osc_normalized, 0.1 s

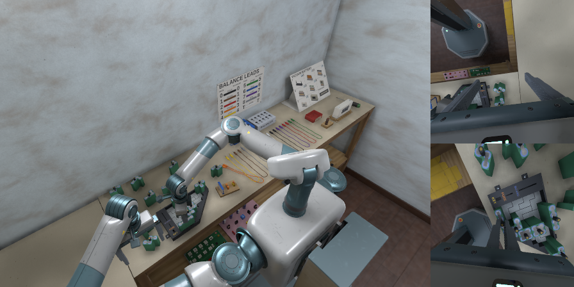R 450 206 90, 0 0 -100, 87 -50 0, 11. L 343 421 256, 0 0 -100, 0 100 0, 128. Base. Camera -139 413 1093, 61 -43 -66, -60 -80 -5

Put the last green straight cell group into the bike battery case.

[0.000, 0.000, -0.004, 0.000, 0.000, 0.000, 0.60, 0.000, 0.000, 0.000, 0.000, 0.000, 0.000, -1.00, 0.000, 0.000, 0.000]
